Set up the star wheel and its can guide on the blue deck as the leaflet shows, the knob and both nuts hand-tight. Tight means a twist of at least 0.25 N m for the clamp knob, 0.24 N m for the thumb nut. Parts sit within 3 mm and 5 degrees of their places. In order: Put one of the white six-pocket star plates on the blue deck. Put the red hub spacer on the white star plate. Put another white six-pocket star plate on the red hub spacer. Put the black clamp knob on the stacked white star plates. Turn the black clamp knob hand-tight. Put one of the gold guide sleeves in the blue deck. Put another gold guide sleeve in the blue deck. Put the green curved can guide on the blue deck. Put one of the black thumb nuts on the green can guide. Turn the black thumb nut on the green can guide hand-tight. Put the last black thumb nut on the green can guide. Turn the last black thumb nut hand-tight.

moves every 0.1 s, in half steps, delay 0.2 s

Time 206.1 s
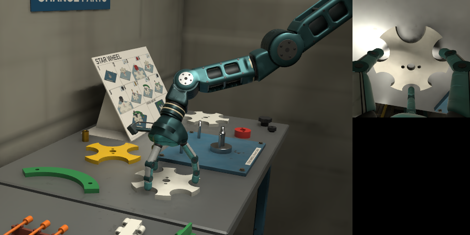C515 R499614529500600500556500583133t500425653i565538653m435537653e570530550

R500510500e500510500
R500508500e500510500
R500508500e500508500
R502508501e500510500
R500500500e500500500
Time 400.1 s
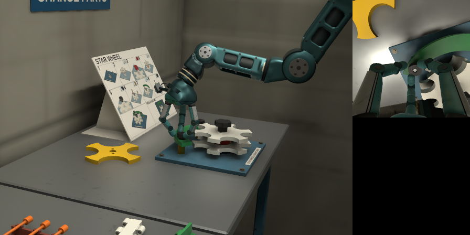C515 R508600582500600500591500542026t500485647i520512651m479512650e589544575

R503498499498440499500t500493502i503502501
Rt500498501i501500500m500500499
Rt500501499m501500499
R500500500500500500500t500503499i499500500
hold
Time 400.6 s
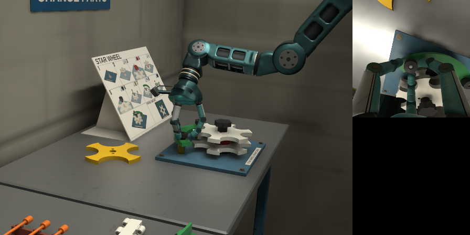C515 R510600583501600500551500586041t500470653i524514653m476514653e582539579

Rt500503500i498499500m502499500
R500500500t500505500i496497500m504498500
hold
Rt500499500i496497500m504498500
Rt500499500i495497500m504498500
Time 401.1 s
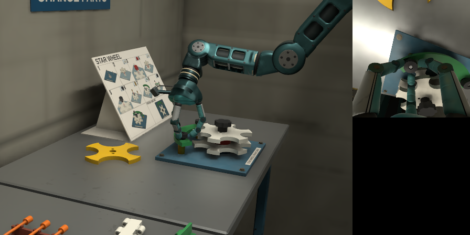C515 R511600583500600500551500586035t500475652i522513653m478513652e582539579

Ri499500500m504498500
Rm504498500
Rt500507498i491495496m507496497
Rt500517493i478487488m519489488
Rt500521490i472484483m525486483
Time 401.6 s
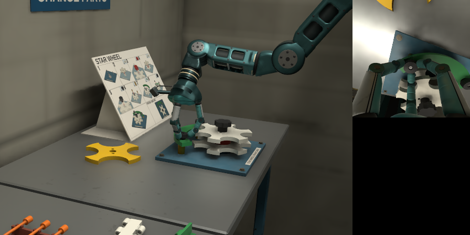C515 R510600583500600500551500586030t500474653i520511653m482510653e582539579

Rt500523488i470483479m528484480
Ri470483480m527484481
Rt500522489
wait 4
R499500497
R498500495
Rt500523488i469483478m529484479
Rt500526486i465481474m532482476
